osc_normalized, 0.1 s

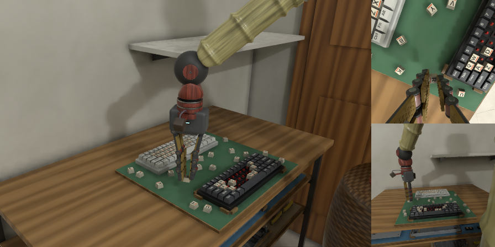R 407 450 78, 0 1 -100, -79 -62 -1, 14. Camera -173 912 512, 73 -57 -37, -61 -79 2

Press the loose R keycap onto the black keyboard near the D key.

[-0.010, -0.040, 0.004, -0.010, -0.007, 0.225, 0.83]
